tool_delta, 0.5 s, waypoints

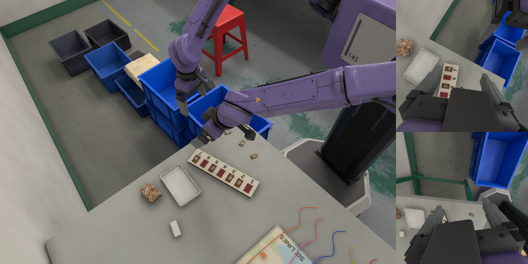R -78 648 598, 0 100 0, 57 0 82, 94. L -39 642 464, -44 85 30, 57 0 82, 94. Camera 770, -8 81 58, 100 10 0

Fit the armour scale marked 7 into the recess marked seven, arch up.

done
